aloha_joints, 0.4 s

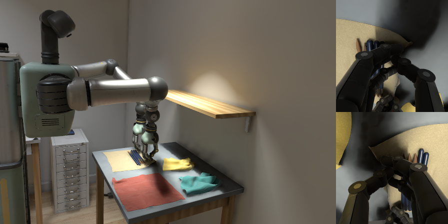R joints 96 3 -111 84 -68 9 -9, 511 36 32, -3 3 -100, -100 -1 3, 0, tips 0 -6 143, 23 -9 141, 0 9 148, -23 -2 144. L joints 106 32 -126 104 -59 9 -20, 508 180 32, -3 -4 -100, 100 0 -3, 0, tips 0 7 144, 23 8 140, 0 -9 149, -23 5 144. Torso joints 698. Base. Camera 72 -1086 560, 42 88 -22, 91 -42 7
[1.848, 0.556, -2.204, 1.815, -1.021, 0.150, -0.349, 0.00, 0.000, 0.007, 0.144, 0.023, 0.008, 0.140, 0.000, -0.009, 0.149, -0.023, 0.005, 0.144, 1.671, 0.059, -1.943, 1.470, -1.183, 0.163, -0.158, 0.00, 0.000, -0.006, 0.143, 0.023, -0.009, 0.141, 0.000, 0.009, 0.148, -0.023, -0.002, 0.144, 0.698, 0.000, 0.000, 0.000]

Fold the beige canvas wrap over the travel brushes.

[1.871, 0.580, -2.199, 1.854, -1.042, 0.151, -0.333, 0.00, 0.000, -0.015, 0.130, 0.023, 0.008, 0.140, 0.000, 0.012, 0.139, -0.023, 0.013, 0.140, 1.686, 0.080, -1.927, 1.521, -1.202, 0.158, -0.130, 0.00, 0.000, 0.014, 0.130, 0.023, -0.009, 0.141, 0.000, -0.011, 0.139, -0.023, -0.008, 0.140, 0.698, 0.000, 0.000, 0.001]
